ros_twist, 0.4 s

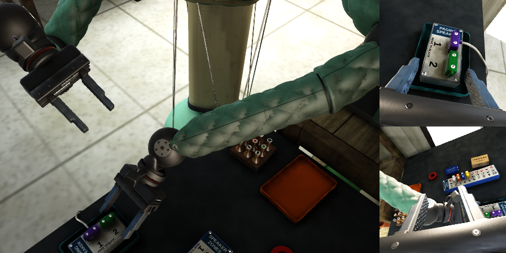R 813 -175 1146, 43 76 -49, 80 -57 -17, 50. L 888 -164 869, 62 -50 -61, -62 -78 0, 75. Camera 1179 46 1581, -64 -9 -77, -14 99 0

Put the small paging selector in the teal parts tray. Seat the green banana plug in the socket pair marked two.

right_twist: {linear: {x: -0.001, y: 0.000, z: 0.001}, angular: {x: 0.00, y: 0.00, z: 0.00}}
right_gripper: {position: 0.050}
left_twist: {linear: {x: -0.061, y: 0.046, z: 0.162}, angular: {x: 0.00, y: 0.00, z: 0.00}}
left_gripper: {position: 0.075}
